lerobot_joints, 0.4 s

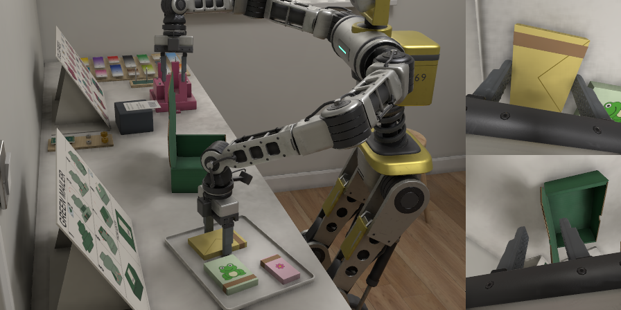R joints 102 34 -96 68 110 -84 -54, 561 -178 239, 4 26 -96, -100 5 -3, 44. L joints 84 57 -108 84 89 -67 51, 468 358 20, 0 0 -100, -40 92 0, 80. Torso joints 413. Base. Camera 553 1552 792, -9 -90 -42, -100 9 1
{"right_j1.pos": 101.7, "right_j2.pos": 34.4, "right_j3.pos": -96.1, "right_j4.pos": 67.8, "right_j5.pos": 110.3, "right_j6.pos": -83.9, "right_j7.pos": -54.3, "right_grip.pos": 40, "left_j1.pos": 84.4, "left_j2.pos": 57.4, "left_j3.pos": -108.5, "left_j4.pos": 84.4, "left_j5.pos": 89.1, "left_j6.pos": -66.6, "left_j7.pos": 51.3, "left_grip.pos": 73, "t1.pos": 412.9, "forward.pos": 0.0, "left.pos": 0.0, "turn_left.pos": 0.0}

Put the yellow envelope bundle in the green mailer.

{"right_j1.pos": 101.8, "right_j2.pos": 34.3, "right_j3.pos": -96.1, "right_j4.pos": 67.6, "right_j5.pos": 110.4, "right_j6.pos": -84.1, "right_j7.pos": -54.4, "right_grip.pos": 40, "left_j1.pos": 91.9, "left_j2.pos": 58.0, "left_j3.pos": -109.3, "left_j4.pos": 90.1, "left_j5.pos": 91.0, "left_j6.pos": -72.4, "left_j7.pos": 51.9, "left_grip.pos": 66, "t1.pos": 411.3, "forward.pos": 0.0, "left.pos": 0.0, "turn_left.pos": 0.0}
